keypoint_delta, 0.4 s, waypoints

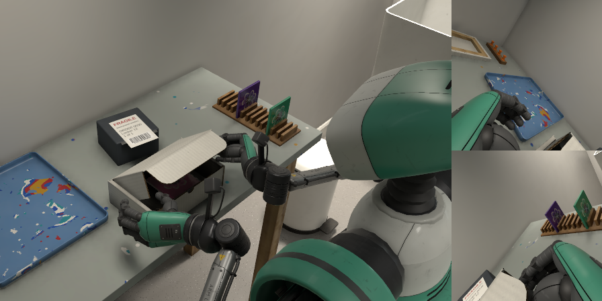R 27 769 950, -89 28 36, 38 0 92, 0, tips 16 39 124, 20 53 125, 4 52 125, -12 57 121, -26 49 109. L -105 762 748, -41 31 86, 90 -1 43, 54, tips 15 -11 124, 21 -81 125, 4 -80 126, -13 -81 122, -28 -80 110. Base. Camera 1732, 5 63 77, 100 -8 0

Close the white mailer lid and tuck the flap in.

R498503499500503498500503499t500516494i500487494m500494497r500500500l495501500 L430443489603525497520542515t500518500i500483500m500480500r500480499l500483496 B500500500
